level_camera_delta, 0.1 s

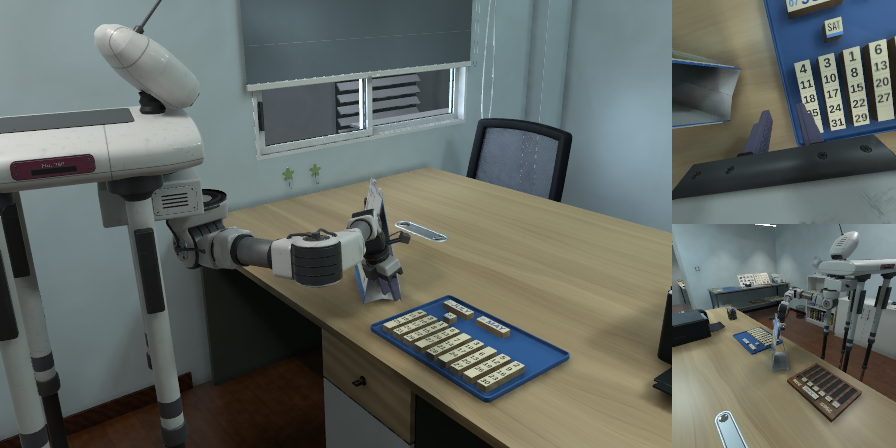R 125 724 1477, 29 94 20, 57 0 -82, 35. Base. Camera 1558, -1 34 94, 100 3 0

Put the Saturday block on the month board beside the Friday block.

R569502488504501493500 B500500500
